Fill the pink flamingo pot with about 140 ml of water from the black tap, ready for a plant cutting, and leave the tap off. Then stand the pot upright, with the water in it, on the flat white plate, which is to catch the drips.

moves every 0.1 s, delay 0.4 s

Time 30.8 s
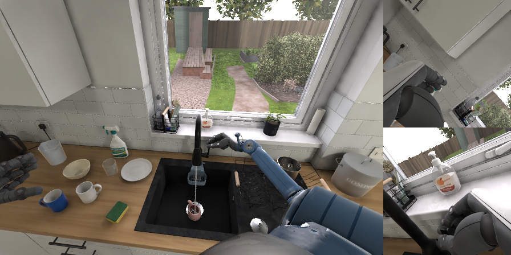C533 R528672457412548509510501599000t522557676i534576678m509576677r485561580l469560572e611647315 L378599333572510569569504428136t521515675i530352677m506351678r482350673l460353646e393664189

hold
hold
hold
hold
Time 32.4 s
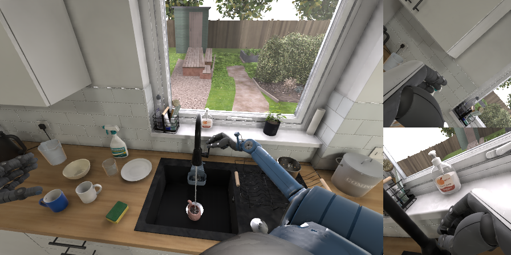C533 R527671457416554508510501599000t522557676i534576677m509576677r485561580l469560572e614642319 L378599333572510569569504428136t521515675i530352677m506351678r482350673l460353646e392664189

R497497499
R499498498501500501500
R500498498m499484491 L500499498
hold
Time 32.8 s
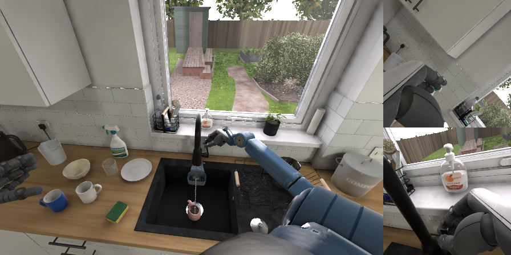C533 R522671458429570506510501599000t521557676i534576677m509576677r485561580l469560572e615637325 L378599333572510569569504428136t521515675i530352677m506351678r482350673l460353646e393664189

hold
R498498499 L499499498
hold
hold
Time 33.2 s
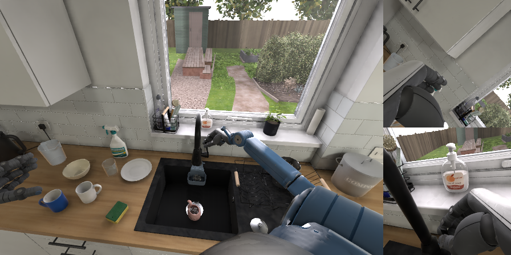C533 R522671458429571506510501599000t522557676i534576677m510576677r485561580l469560572e615638324 L378599333572510569569504428136t521515675i530352677m506351678r482350673l460353646e392664188

hold
hold
R502498498501500506500
R507499497502500511500
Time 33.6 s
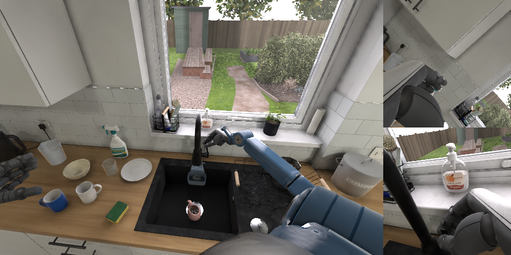C533 R522671458429571507510501599000t522557676i534576677m511576677r485561580l469560572e615638325 L378599333572510569569504428136t521515675i530352677m506351678r482350673l460353646e392664189

R510500497502500513500
R510500497502500512500
R507499498501501508500
R502498498501501503500
